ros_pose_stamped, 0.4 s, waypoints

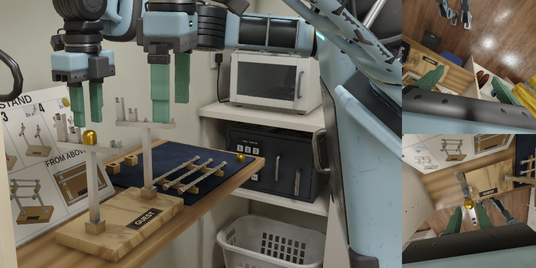R 520 43 261, -2 1 -100, -34 -94 0, 33. L 321 206 334, 0 0 -100, 0 100 0, 110. Base. Camera 181 787 462, 16 -95 -28, -98 -17 2
right_pose: {position: {x: 0.5200, y: 0.0426, z: 0.2614}, orientation: {x: -0.985, y: 0.175, z: 0.010, w: 0.001}}
right_gripper: {position: 0.0330}
left_pose: {position: {x: 0.3213, y: 0.2058, z: 0.3342}, orientation: {x: -0.001, y: 1.000, z: 0.000, w: 0.000}}
left_gripper: {position: 0.1100}
base: {forward: 0.0000, left: 0.0000, turn_left: 0.000}

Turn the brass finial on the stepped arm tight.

right_pose: {position: {x: 0.5197, y: 0.0427, z: 0.2464}, orientation: {x: -0.982, y: -0.191, z: 0.006, w: 0.007}}
left_pose: {position: {x: 0.3215, y: 0.2059, z: 0.3339}, orientation: {x: -0.001, y: 1.000, z: 0.000, w: 0.000}}
